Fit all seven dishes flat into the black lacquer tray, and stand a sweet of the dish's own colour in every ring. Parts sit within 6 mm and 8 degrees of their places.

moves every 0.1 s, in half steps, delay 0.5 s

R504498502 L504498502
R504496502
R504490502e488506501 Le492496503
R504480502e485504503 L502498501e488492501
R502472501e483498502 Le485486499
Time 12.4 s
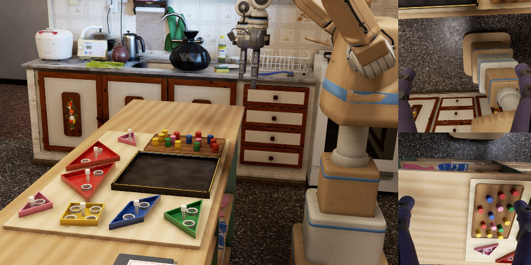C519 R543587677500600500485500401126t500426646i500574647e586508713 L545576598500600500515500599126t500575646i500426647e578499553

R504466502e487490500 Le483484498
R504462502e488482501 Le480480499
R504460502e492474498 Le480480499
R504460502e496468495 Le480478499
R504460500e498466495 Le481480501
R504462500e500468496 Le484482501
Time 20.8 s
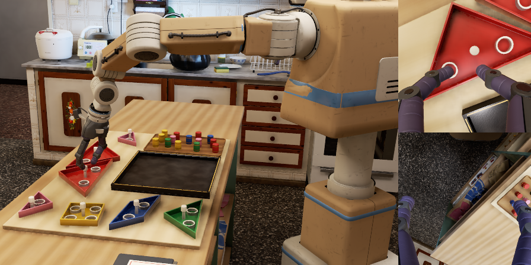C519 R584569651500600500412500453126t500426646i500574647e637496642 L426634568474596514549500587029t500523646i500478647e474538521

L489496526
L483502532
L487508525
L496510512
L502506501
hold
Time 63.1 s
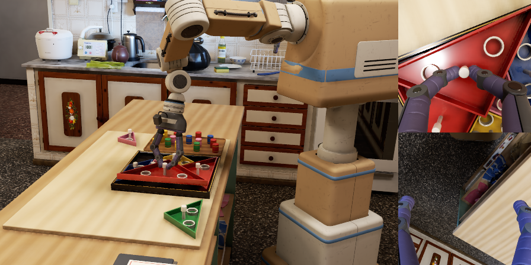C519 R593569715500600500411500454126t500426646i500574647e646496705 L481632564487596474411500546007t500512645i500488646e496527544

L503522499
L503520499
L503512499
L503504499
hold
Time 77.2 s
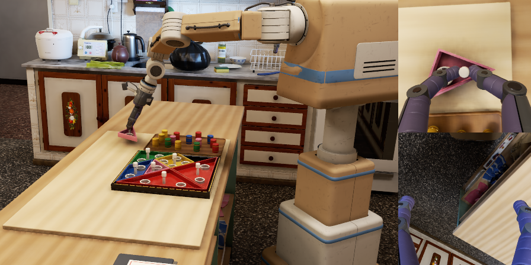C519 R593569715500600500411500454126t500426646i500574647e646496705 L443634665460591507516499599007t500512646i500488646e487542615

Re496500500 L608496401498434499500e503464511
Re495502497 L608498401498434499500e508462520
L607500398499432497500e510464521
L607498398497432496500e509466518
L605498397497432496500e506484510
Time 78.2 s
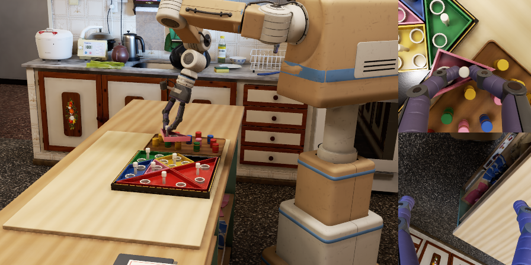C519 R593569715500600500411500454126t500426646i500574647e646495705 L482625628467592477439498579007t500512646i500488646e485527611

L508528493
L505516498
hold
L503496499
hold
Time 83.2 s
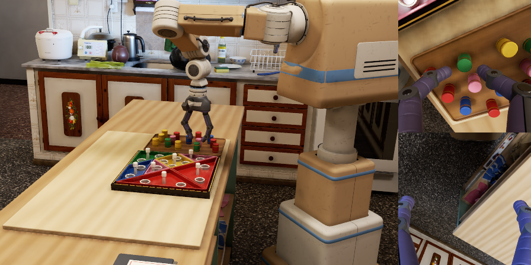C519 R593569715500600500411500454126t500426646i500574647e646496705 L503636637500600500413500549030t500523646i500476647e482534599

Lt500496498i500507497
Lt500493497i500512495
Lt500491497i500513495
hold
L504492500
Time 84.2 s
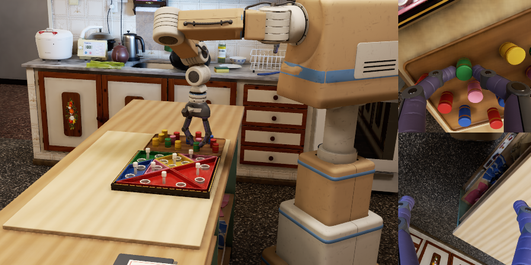C519 R593569715500600500411500454126t500426646i500574647e646496705 L503641637500600500413500549016t500516646i500483646e482539599

L471462474
L443480453
L421490434
L407496423
L406496422
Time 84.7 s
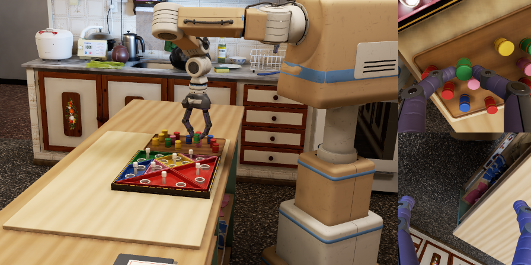C519 R593569715500600500411500454126t500426646i500574647e646496705 L503632636500600500413500549016t500516646i500483646e482535596

L422500433
L441506449
L467520472
L486532488
L497534496
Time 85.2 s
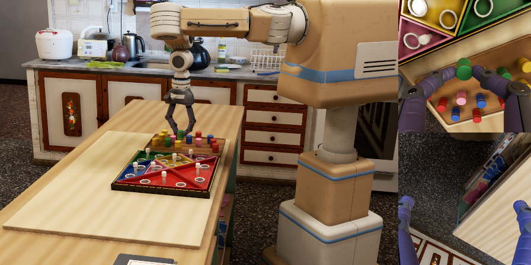C519 R593569715500600500411500454126t500426646i500574647e646496705 L487627624500600500413500549016t500516646i500483646e482535576

L501528498
L504514497
hold
hold
hold
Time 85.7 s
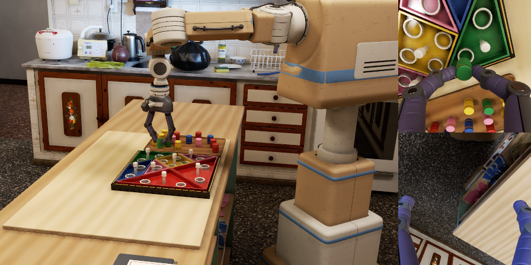C519 R593569715500600500411500454126t500426646i500574647e646496705 L473631613501600500413501549016t500516646i500483646e484537567

L504502502502500501500
L503508504
L502512501
L502512501
L503510499
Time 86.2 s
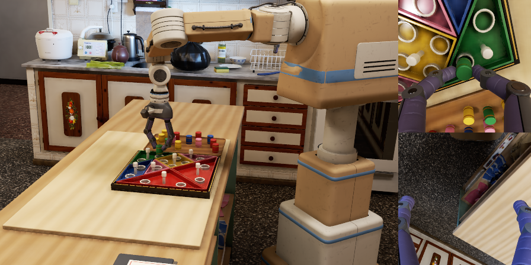C519 R593569715500600500411500454126t500426646i500574647e646496705 L473636612500600500413500549016t500516646i500483646e484538568

L503506499
hold
L503498499
hold
hold
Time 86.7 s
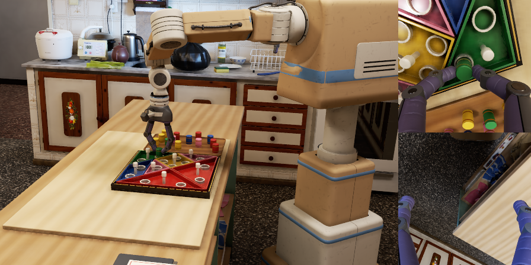C519 R593569715500600500411500454126t500426646i500574647e646496705 L473639613500600500413500549016t500516646i500483646e484538569

Lt500496498i500506498
Lt500501500i500501500
L503496499t500502500i500498500
L503494499t500504500i500496500
L503490499t500509500i500491500
L503484499t500509500
L503474499t500506500i500495500
L504466500t500502500
L503464506
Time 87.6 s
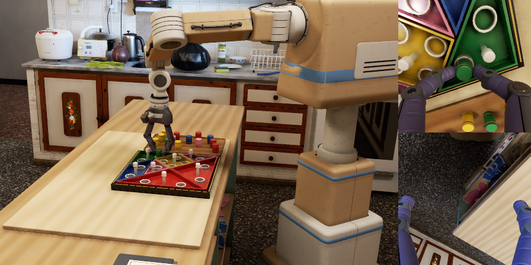C519 R593569715500600500411500454126t500426646i500574647e646496705 L473640613500600500413500549020t500518646i500481646e484538570

L499468520500502500500
L494480551500508500500e486486553
L487490586500514500500e481484594
L482496612498518499500
L480498620498520499500
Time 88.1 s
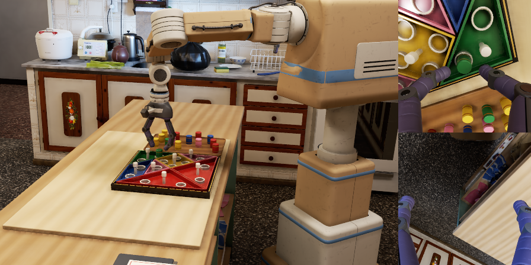C519 R593569715500600500411500454126t500426646i500574647e646496705 L473634613500600500413499549037t500527646i500474646e484538568

L486502601500516500500
L491508570502512501500
L496516534
L501518512
L502512501
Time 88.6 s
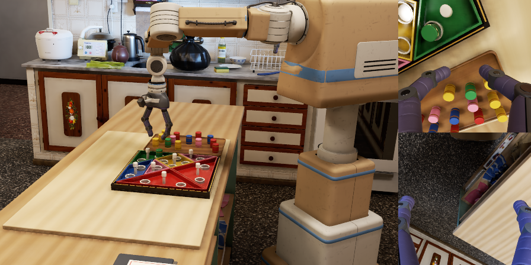C519 R593569715500600500411500454126t500426646i500574647e646496705 L469632632501600500418501557037t500527646i500474646e481535584

hold
hold
hold
L505504498t500495500i500504500
L505512498499500502500
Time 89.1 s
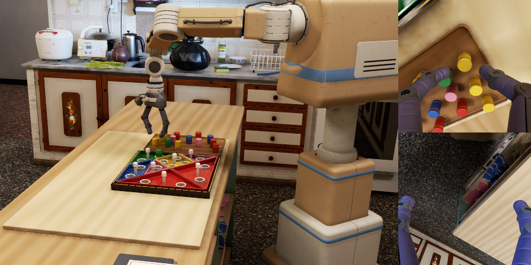C519 R593569715500600500411500454126t500426646i500574647e646495705 L467636645501600500422501563037t500527646i500474646e483537601

L505518498i500504500
L504518497t500496500i500504500
L504512497t500496500i500504500
L503504499t500496500i500504500
Lt500496500i500504500
Lt500496500i500504500
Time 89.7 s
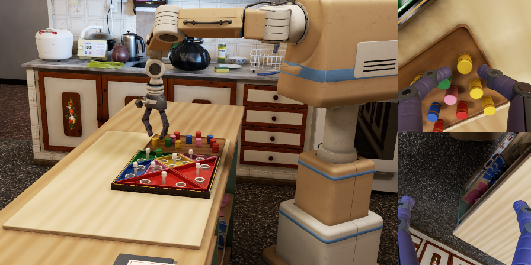C519 R593569715500600500411500454126t500426646i500574647e646495705 L467637645500600500422500563031t500523646i500476646e483538602

Lt500499500i500501500
Lt500497499i500505498
Lt500494497i500510496
L504492497t500492496i500513495
L504480497t500492497
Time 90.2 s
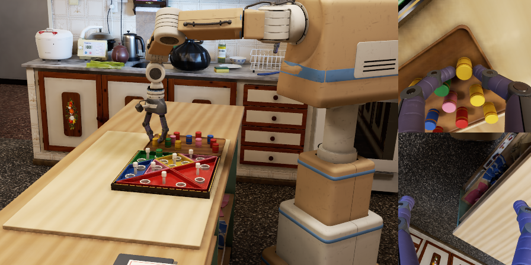C519 R593569715500600500411500454126t500426646i500574647e646495705 L467641645500600500422500563020t500518646i500481646e483540603

L503464499
L503446499
L505438494
L512446477
Re495504497 L520464454e494480454
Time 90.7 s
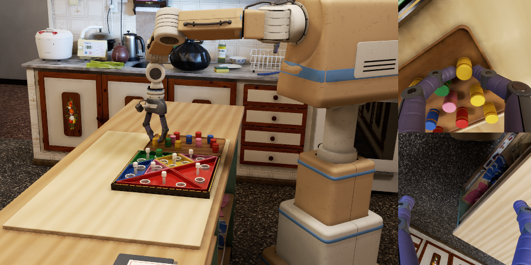C519 R593569715500600500411500454126t500426646i500574647e646495705 L467641645500600500422500563017t500517645i500483646e483540603

L528482420e495490423
L538492391e501502394
L544496372
L547496367
L547498367
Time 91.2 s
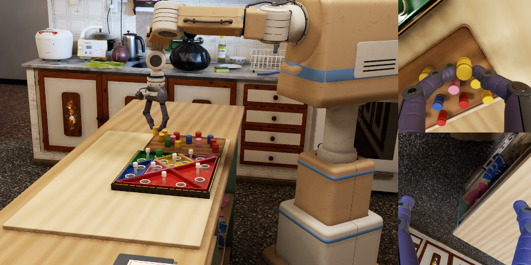C519 R593569715500600500411500454126t500426646i500574647e646495705 L468629644500600500422500563017t500516645i500483646e482534597

L545498379
L538500396
L529504418e540502433
L518520448e520488465
L508534475
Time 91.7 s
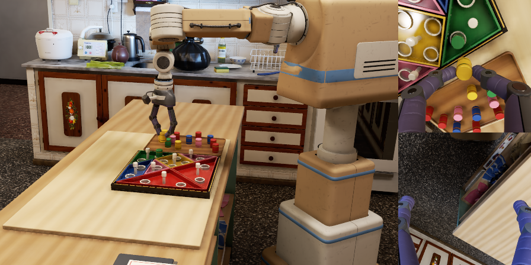C519 R593569715500600500411500454126t500426646i500574647e646496705 L477627616500600500422500563017t500516645i500483646e484535568

L504536493
L503528499
L503514499
hold
hold
